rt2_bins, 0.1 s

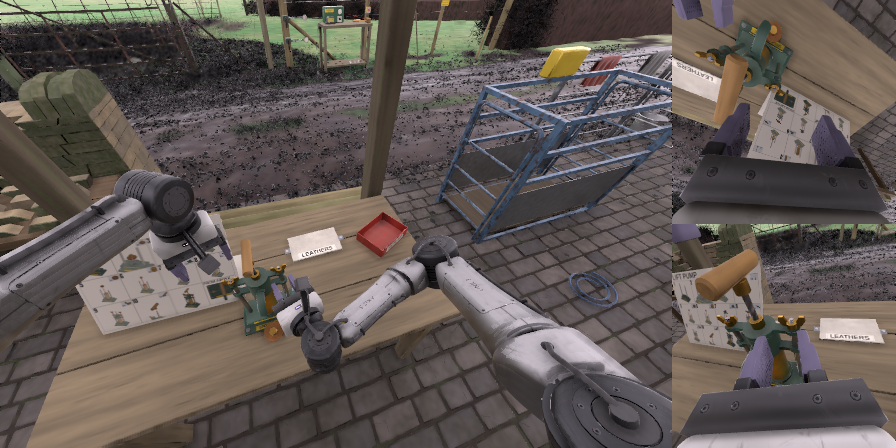R 501 -139 1002, 98 -12 -17, -12 -99 0, 32. L 599 -30 1113, -1 0 -100, 10 99 0, 76. Base. Camera 219 -52 1520, 50 -45 -74, -66 -75 0

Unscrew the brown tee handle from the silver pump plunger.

0 134 134 131 128 123 132 168 128 128 128 128 128 128 49 128 128 128
